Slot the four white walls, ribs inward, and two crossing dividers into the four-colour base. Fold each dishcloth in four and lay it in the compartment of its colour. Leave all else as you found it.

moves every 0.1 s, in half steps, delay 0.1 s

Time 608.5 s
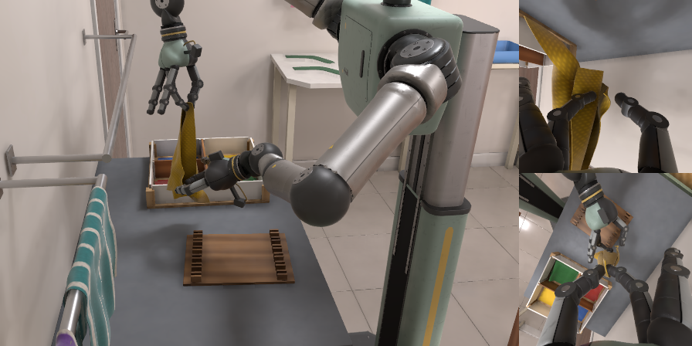C526 R460611563519596480428500431000t500491645i523589640m500505648r477589640e489532639 L458657549417546532464500407027t500523645i523398629m500479647r477397629e529609448

L502500501500506500500
L502498500500510500500
L502496500500514502500
L502498501500516502500
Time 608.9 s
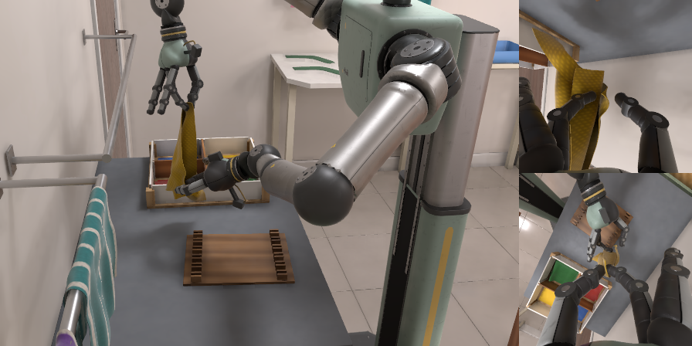C526 R460611563519596480428500431000t500491645i523589640m500505648r477589640e489532639 L458657549419546537459500409027t500523645i523398629m500479647r477397629e529607446

L504500501500520500500
L504498499500522500500e504470481
L504498499500522500500
L502498501500522500500
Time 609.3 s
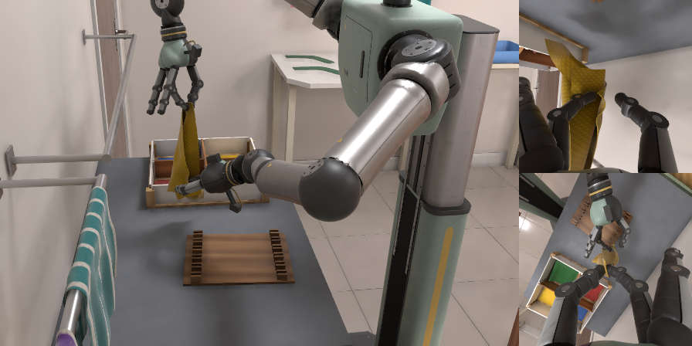C526 R460611563519596480428500431000t500491645i523589640m500505648r477589640e489532639 L458657550425545548446500416027t500523645i523398629m500479647r477397629e531603443

L502498501500522500500
L502498501500520500500
L502498501500520500500
L502498501500518500500
